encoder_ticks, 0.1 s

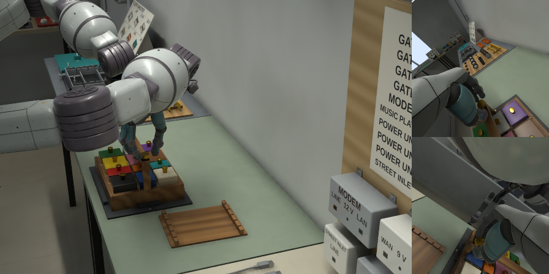R joints 133 33 -99 87 130 -110 -124, 678 -136 1023, 0 0 -100, -100 -3 0, 28, tips 22 33 153, 34 82 155, 9 82 155. L joints 149 27 -116 108 96 -106 158, 676 124 1021, 0 0 -100, -8 -100 0, 28, tips 22 -34 153, 34 -82 155, 9 -82 154. Torso joints 374. Base. Camera 364 -1605 1708, 29 87 -40, 95 -32 -2
3565,2421,918,3033,3525,795,636,28,22,33,153,34,82,155,9,82,155,3747,2357,731,3274,3146,838,3841,28,22,-34,153,34,-82,155,9,-82,154,374,0,0,2048

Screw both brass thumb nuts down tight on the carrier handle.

3564,2421,918,3031,3528,795,640,21,22,38,153,34,77,155,9,78,155,3747,2358,731,3275,3144,839,3839,21,22,-39,153,34,-77,155,9,-78,154,374,0,0,2048
